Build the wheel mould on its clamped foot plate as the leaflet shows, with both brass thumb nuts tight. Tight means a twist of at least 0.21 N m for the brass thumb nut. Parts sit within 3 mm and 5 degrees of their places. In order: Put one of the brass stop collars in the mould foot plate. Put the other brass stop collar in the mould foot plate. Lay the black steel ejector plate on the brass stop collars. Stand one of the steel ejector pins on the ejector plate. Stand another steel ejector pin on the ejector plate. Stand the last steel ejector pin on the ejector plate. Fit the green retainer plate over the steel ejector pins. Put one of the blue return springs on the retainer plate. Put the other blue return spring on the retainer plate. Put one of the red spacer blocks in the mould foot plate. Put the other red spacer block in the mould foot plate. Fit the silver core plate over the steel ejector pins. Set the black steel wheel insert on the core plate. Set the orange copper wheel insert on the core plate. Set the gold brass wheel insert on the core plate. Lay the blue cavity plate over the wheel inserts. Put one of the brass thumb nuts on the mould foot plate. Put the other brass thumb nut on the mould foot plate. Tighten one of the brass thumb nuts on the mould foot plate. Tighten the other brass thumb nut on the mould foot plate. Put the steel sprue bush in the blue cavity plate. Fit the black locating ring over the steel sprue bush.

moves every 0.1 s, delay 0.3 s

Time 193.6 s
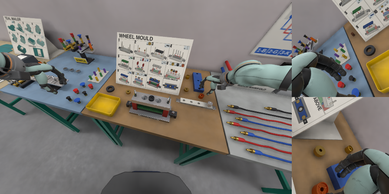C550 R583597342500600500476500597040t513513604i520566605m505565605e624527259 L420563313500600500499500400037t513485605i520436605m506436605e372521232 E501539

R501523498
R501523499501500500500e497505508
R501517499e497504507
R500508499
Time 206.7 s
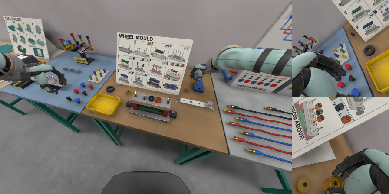C550 R570590356500600501476499597020t513522604i520554605m505555605e614526272 L420563313500600500499500400037t513485605i520436605m506436605e372521231 E501539

R456486474499503500500
R454486477499504500500
R453487480499504500500
R453488482499503500500
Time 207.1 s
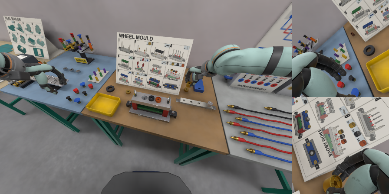C550 R555583341500600501480499598020t513522604i520554605m505555605e613519270 L420563313500600500499500400037t513485605i520436605m506436605e372521231 E501539

R453488483499503501500
R453489483500503501500
R452491483500503500500
R452492483500504500500e452483513
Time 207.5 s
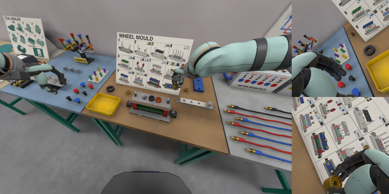C550 R532578331500600500486500599020t513522604i520554605m505555605e598510279 L420563313500600500499500400037t513485605i520436605m506436605e372521231 E501539

R455496484e452486510
R460502485500502501500e458494509
R472508490
R486512494
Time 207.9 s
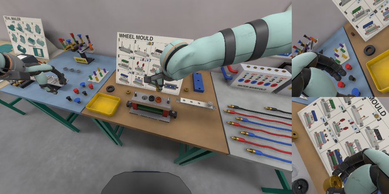C550 R513575325500600500491501600020t513522604i520554605m505555605e583504284 L420563313500600500499500400037t513485605i520436605m506436605e372521231 E501539

R496508497t500515496
R500502498
hold
hold
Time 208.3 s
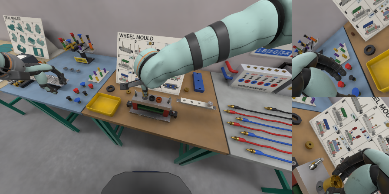C550 R500578321500600499493501600020t513522604i520554605m505555605e570503287 L420563313501600500499500400037t513485605i520436605m506436605e373521231 E501539

hold
hold
R502498500
R503498500
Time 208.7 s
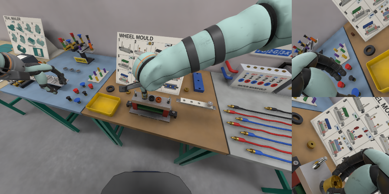C550 R499579320500600499493501600020t512522604i520554605m505555605e569504288 L420563313500600500499500400037t513485605i520436605m506436605e372521231 E501539

hold
hold
hold
R501501499502500501500
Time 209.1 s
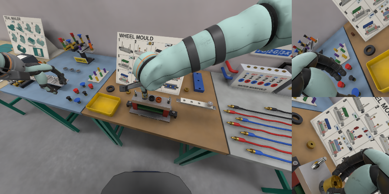C550 R499579321500600499493501600020t512522604i520554605m505555605e569504288 L420563313501600500499500400037t513485605i520436605m506436605e372521231 E501539

R501503499504500503500
R501504499
R501505499501500501500
R500506499
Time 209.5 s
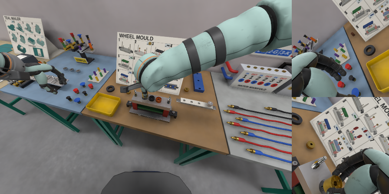C550 R499580321498600501493498600020t512522604i520554605m505555605e570504288 L420563313501600500499500400037t513485605i520436605m506436605e372521231 E501539

R500506499
R501506499
R502506499
hold
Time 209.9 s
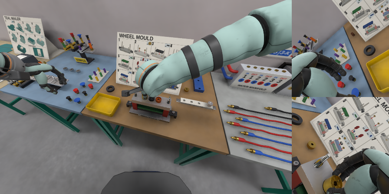C550 R499583321497600503493497600020t512522604i520554605m505555605e569506289 L420563313501600500499500400037t513485605i520436605m506436605e372521231 E501539

hold
R501500499t502511497i499493498m500495498
Rt501504499i500498499m500498499
Rt500499500i500501500m500501500
Rt500499500i500501500m500501500
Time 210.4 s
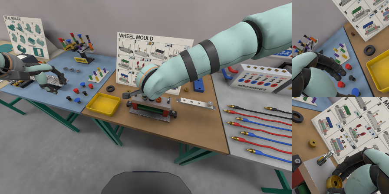C550 R499585321497600503493497600021t513522604i520554605m505555605e569508290 L420563313500600500499500400037t513485605i520436605m506436605e372521231 E501539

Rt500498500i500502500m500502500
Rt500498500i500502500m500503500
Rt500494500i500508500m500506500
Rt500492500m500506500
Rt500491501
R501499498
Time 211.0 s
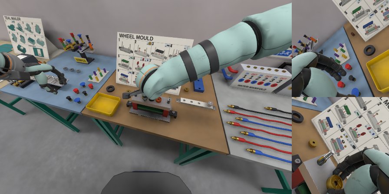C550 R499585321497600503493497600025t512520604i520557605m505558605e569508290 L420563313501600500499500400037t513485605i520436605m506436605e372521231 E501539

R501497498t500494501
R503486500500499500500
R506473502501497499500t501497500i500503500m500503501
R515467507501493498500t500494500i500508500m500509501
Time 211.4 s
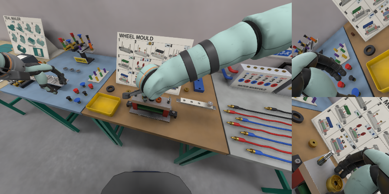C550 R499585321497600503493497600038t512513605i520564605m505563605e569508290 L420563313501600500499500400037t513485605i520436605m506436605e372521231 E501539

R527467514500490498500t500490500i500514500m500514501
R535471519500488498500t500490500i500513500m500513500
R540476522500488497500
R542479524501488497500
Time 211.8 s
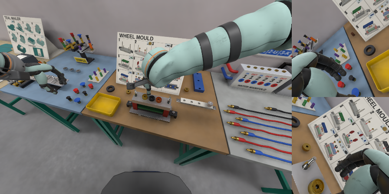C550 R506573325499600503483497598052t512506605i520571606m505571606e580504285 L420563313501600500499500400037t513485605i520436605m506436605e373521231 E501539

R542480524501488497500
R542481524501488497500
R543483524501488497500
R544484524501487497500
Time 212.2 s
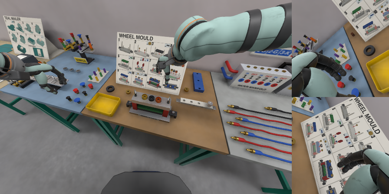C550 R523563335502600504465497594067t513499605i520579606m505579606e597508279 L420563313501600500499500400037t513485605i520436605m506436605e372521231 E501539

R544484524502487497500
R543484524502488497500
R543483524502488497500
R543484524502488497500e503507501
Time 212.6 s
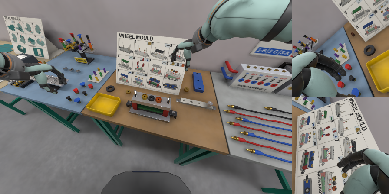C550 R540557345505600505449498586068t513499605i520579606m505579605e605512275 L420563313501600500499500400037t513485605i520436605m506436605e372520231 E501539

R543486524502488497500
R543490524502488497500
R543495524503488498500
R541504523503488498500
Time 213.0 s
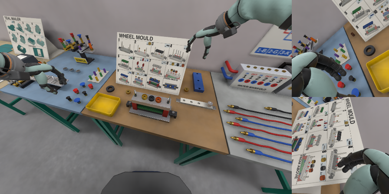C550 R559551357507599509434498575068t513499605i520579606m505579605e609517273 L420563313500600500499500400037t513485605i520436605m506436605e372521231 E501539

R536512520503489497500
R529520516503491497500
R523527512502491497500
R517535508502490498500
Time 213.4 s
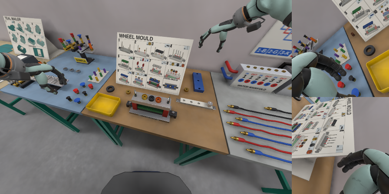C550 R578551368508599513421498562068t513499605i520579606m505579605e607523278 L420563313500600500499500400037t513485605i520436605m506436605e372521231 E501539

R512542505503490498500e496530512
R508546503503489498500e497533507
R504549500503488498500
R501550499503488498500
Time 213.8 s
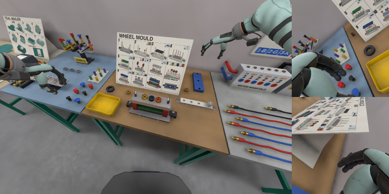C550 R588568373508598518412499547068t513499605i520579606m505579605e604535285 L420563313500600500499500400037t513485605i520436605m506436605e372521231 E501539

R501547499503489498500
R500540498502491499500
R499530497501494500500
R499516498501497500500
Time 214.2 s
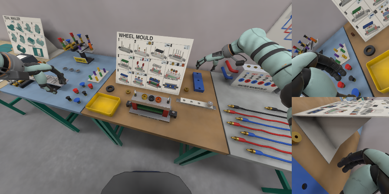C550 R589590374507597524405500530068t513499605i520579606m505579605e602548287 L420562313500600500499500400037t513485605i520436605m506436605e372520231 E501539

R500504498
hold
hold
hold
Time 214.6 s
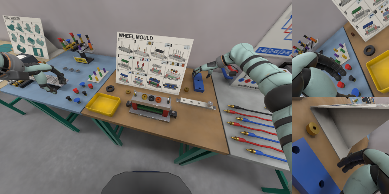C550 R589599374505597525403499524068t513499605i520579606m505579605e601553288 L420562313500600500499500400037t513485605i520436605m506436605e372520231 E501539

hold
R499497498
hold
R499498498
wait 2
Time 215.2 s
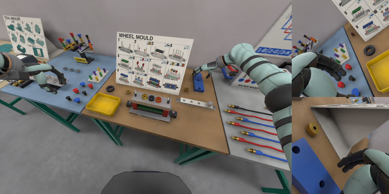C550 R589598374506597525403499524068t513499605i520579606m505579605e601553288 L420563313500600500499500400037t513485605i520436605m506436605e372520231 E501539

hold
R500511497500500499500
R501523496
R501523497
R500517498
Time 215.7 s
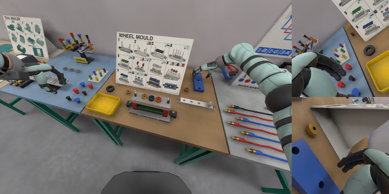C550 R589599374506597525403499525068t513499605i520579606m505579605e601553288 L420563313500600500499500400037t513485605i520436605m506436605e372520231 E501539

R499509498
hold
R500498498
Rt500501500i500498500m500498500
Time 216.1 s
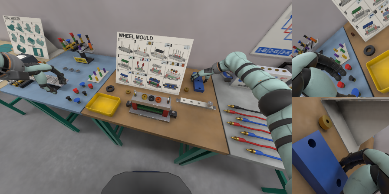C550 R589609373506597525403500524068t513499605i520579606m505579605e600558288 L420562313500600500499500400037t513485605i520436605m506436605e372520231 E501539

Rt500504500i500496500m500495500
hold
Ri500496500m500495500
Rt500503500i500496500m500495500
Rt500503500i500496500m500495500
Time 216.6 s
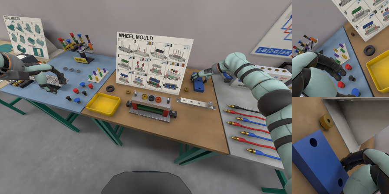C550 R589609373506597525403500524063t513501605i520577606m505576605e600558288 L420563313500600500499500400037t513485605i520436605m506436605e372520231 E501539

Rt500503500i500496500m501500500
Rt500503500i499500500
Rt500503500i500501500
Rt500505500i500497500m500496499
Rt501522498i499487499m499488498
Rt503537491i498479497m499480495
R500496498t503541487i498477496m499478494
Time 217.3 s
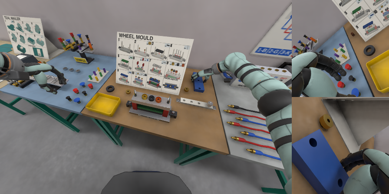C550 R589609373506597525403500524054t513506605i520573606m506573605e600558288 L420562313500600500499500400037t513485605i520436605m506436605e372520231 E501539

R500482498500504500500t504542486i498476496m499477494
R499465498500509500500i498476495
R499453497500513500500
R498445496500515500500
R497442497500516500500
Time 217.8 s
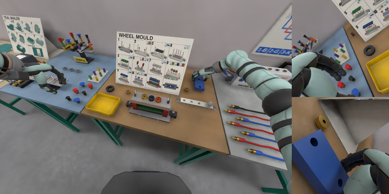C550 R589605373508597524404501529050t513509605i520571605m505571605e601557286 L420562313500600500499500400037t513485605i520436605m506436605e372520230 E501539

R495445496500516500500t501543486
R491447494500516501500
R487450491500516501500
R482456487500515500500
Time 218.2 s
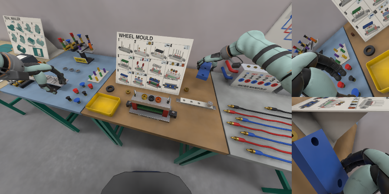C550 R588579373515597521415501553049t514508605i519570605m505570605e610542281 L420562313500600500499500400037t513485605i520436605m506436605e372520231 E501539

R477462483500514500500e501474493
R473469481500513500500e500476493
R469476478500513500500
R464483475500514501500
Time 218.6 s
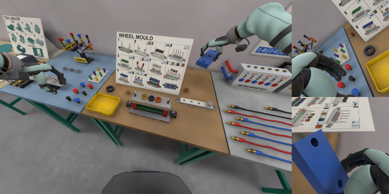C550 R581561368519597518430501571049t513508605i519570605m505570605e612530276 L420562313500600500499500400037t513485605i520436605m506436605e372520231 E501539

R459489473500515501500
R458494471500516500500
R457498470499517500500
R456501470499517501500
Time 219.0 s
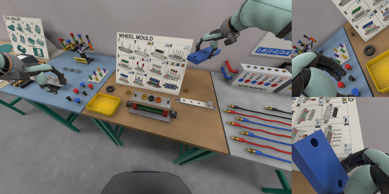C550 R565554358523596514447500585049t513508605i519570605m505570605e612522274 L420563313500600500499500400037t513485605i520436605m506436605e372520231 E501539

R456502470500517501500
R457503470500516500500
R456503470499516500500
R456503470499517501500
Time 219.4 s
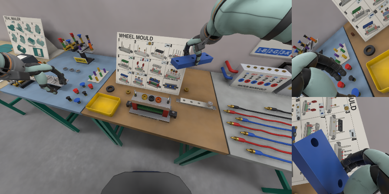C550 R549555346525596508467500595049t513508605i519570605m505570605e607517276 L420563313500600500499500400037t513485605i520436605m506436605e372520231 E501539

R457504470499517501500t501543486i499477496e454475510
R458506470500517500500
R459508471500517500500
R461513473500516501500
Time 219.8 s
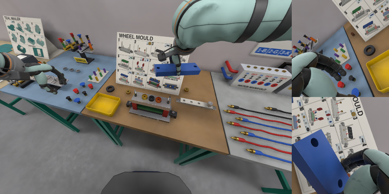C550 R529558333526597502492500600049t513508605i519570605m505570605e592508282 L420563313500600500499500400037t513485605i520436605m506436605e372520231 E501539

R466517476500514501500
R478519484500511500500
R489519491500508500500
R497510496500504501500
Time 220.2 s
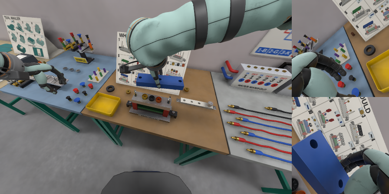C550 R512564321526597495517500599049t510508605i520570605m505571605e569498284 L420563313500600500499500400037t513485605i520436605m506436605e372520231 E501539

R501501498
Rt505542486
R501497498500500500500
R500497499
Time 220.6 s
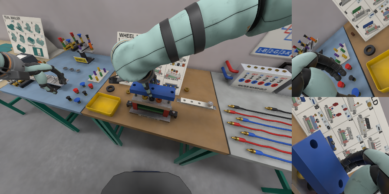C550 R507571318525597493527500596049t510508605i520570605m505571605e558498284 L420563313501600500499500400037t513485605i520436605m506436605e372521231 E501539

R500500501500502499500
R500504501500504498500
R500506501
R500506500
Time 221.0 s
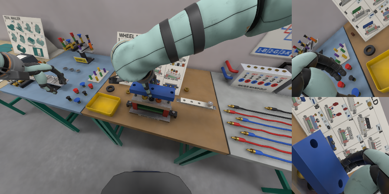C550 R507572318526596492528500596049t511508605i520570605m505570605e557499285 L420563313500600500499500400037t513485605i520436605m506436605e372520231 E501539

R501509499
R501512498
R501514498
R501512499
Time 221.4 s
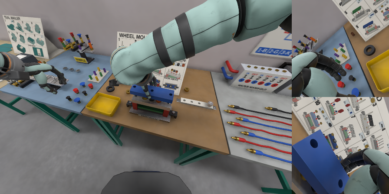C550 R507576319527596492530500595049t511508605i520570605m505570605e555500285 L420563313501600500499500400037t513485605i520436605m506436605e372520231 E501539

R501509499
R501506498
R501502498
Rt505543486
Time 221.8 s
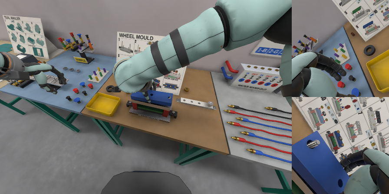C550 R507583319527596492530500595049t511508605i520570605m505570605e553503288 L420563313501600500499500400037t513485605i520436605m506436605e372520231 E501539

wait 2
R501499498t502523497i499488499m500488498
Rt499500500i500500501m500499500
Rt500499500i500501500m500501500
Rt500499500i500501500m500501500
Rt500499500i500502500m500502500
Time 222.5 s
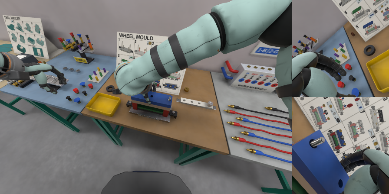C550 R507584319527596492530500595050t511508605i520570605m505571606e553505288 L420563313500600500499500400037t513485605i520436605m506436605e372520231 E501539

Rt500498500i500502500m500502500
Rt501491499i500508500m500508500
Rt501493500i500509500m500509500
Rt502496500i500506500m500506500 L501498499
Rt501500500i500500499m500501500
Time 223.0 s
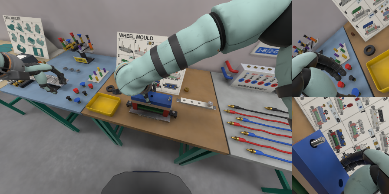C550 R507584319527596492530500595056t511505605i520574606m505574606e553505289 L420563313501600500499500400037t513485605i520436605m506436605e372520231 E501539

Rt501502500i500497500m500497500
Ri500497500m500496500
hold
hold
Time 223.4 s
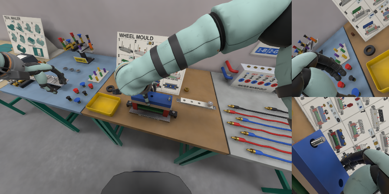C550 R507584319527596492530500595069t512500604i520580605m505581606e553505289 L420563313501600500499500400037t513485605i520436605m506436605e372521231 E501539

R501492499 L507502503500502500500t500502500i500497500m500498500
R501481499e505494497 L519509512500504500500
R508477499500499501500e515492496 L530516520500506500500i500498500
R521480498501498502500e528491495 L538520525501508501500
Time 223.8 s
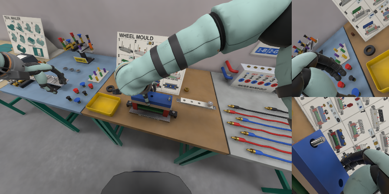C550 R507584319527596492530500595065t513501604i520578606m505578606e553505289 L420563313501600500498500400037t513485605i520436605m506436605e372521231 E501539

R534484496501497503500 L543521527501509501500
R544486495501496504500 L544520527501510500500
R550487493501495505500 L543521526501510500500
R551488493501495505500 L542522526501509500500
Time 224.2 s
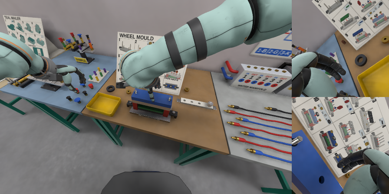C550 R513576318525597493528500596065t513501604i520578606m505578606e560501286 L434571323500600500488500401040t513487605i520434605m506434605e372539252 E501539

R550489494501495504500 L541522526501509500500
R550490494501495504500 L540523527501509500500
R551491494500495504500 L540524527501509500500
R551491494500495504500 L539525526501509500500e537528523
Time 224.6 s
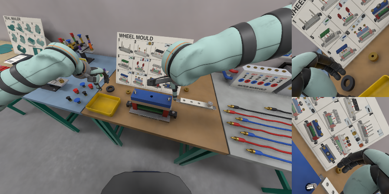C550 R536570316516599497519499598065t513501604i520578606m505578606e593501276 L454583337500600499472499404041t513487605i520434605m506434605e386557276 E501539

R550490493500495505500 L532524521502508500500
R550490493500495505500 L521522514502506500500
R549490494501495504500 L511516507501504499500
R548490494500495504500 L503507502
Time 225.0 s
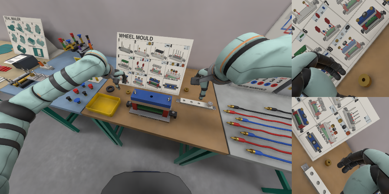C550 R555568314510599499512500599065t513501604i520578606m505578606e612508263 L469593347499600499460499408041t513487605i520434605m506434605e398565285 E501539

R543491495500496504500
R535493496500497503500
R522495497500498501500
R508497499500499500500
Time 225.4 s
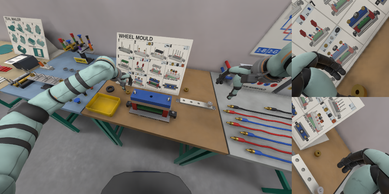C550 R579564312501600500504500600065t513501604i520578606m505578606e630521234 L474599350500600500456500410041t513487605i520434605m506434605e404571288 E501539

R501498499
R499498499
hold
hold
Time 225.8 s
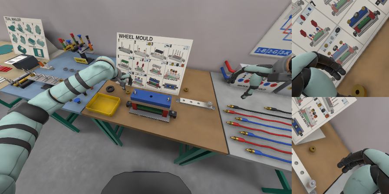C550 R585563311500600500502500600065t513501604i520578606m505578606e631523229 L474599351500600500456500410041t513487605i520434605m506434605e404571288 E501539

hold
L499498499
R498498499 L498498500
hold
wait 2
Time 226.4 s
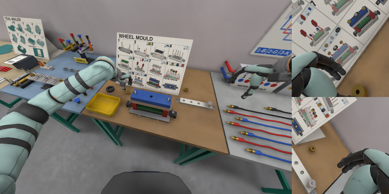C550 R585563311500600500502500600065t513501604i520578606m505578606e631523229 L473599351500600500456500410041t513487605i520434605m506434605e404571287 E501539

L500511498
L500523498
L499524498500499500500
L499518499
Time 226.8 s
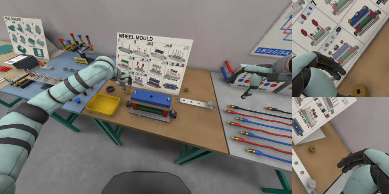C550 R584563311500600500502500600065t513501604i520578606m505578606e631523229 L473601351500600500456500410041t513487605i520434605m506434605e404572287 E501539

L499509499
hold
hold
Lt500497500i500503500m500503500
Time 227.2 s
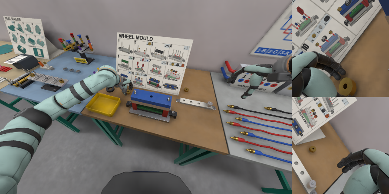C550 R584563311500600500502500600065t513501604i520578606m505578606e631523229 L473609350500600500457500410041t513487605i520434605m506434605e404576285 E501539

L499499499t500495500i500505500m500505500
Lt500495500i500505500m500505500
Lt500495500i500505500m500505500
Lt500496500i500505500m500505500
Lt499496500i500505500m500505500
